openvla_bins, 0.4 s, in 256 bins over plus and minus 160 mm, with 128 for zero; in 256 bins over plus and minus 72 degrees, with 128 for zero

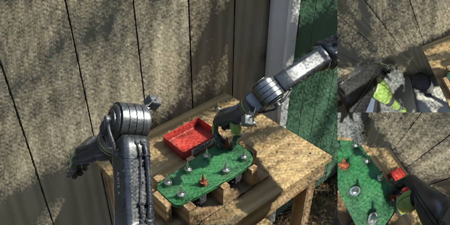R 167 89 1276, 7 80 59, -88 -23 41, 14, tips 16 31 124, 23 60 124, 6 60 123, -10 43 56, -22 42 51. L -139 138 950, 6 81 59, 85 27 -46, 96, tips 15 12 123, 21 -106 124, 4 -106 125, -13 -107 122, -28 -104 102. Base. Camera 918, -6 -81 -59

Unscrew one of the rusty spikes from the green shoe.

129 128 127 128 125 126 0 128 128 128 128 128 128 128 128 128 128 128 128 128 128 128 128 128 128 128 128 128 255 128 128 128 128 128 128 128 128 128 128 128 128 128 128 128 128 128 128
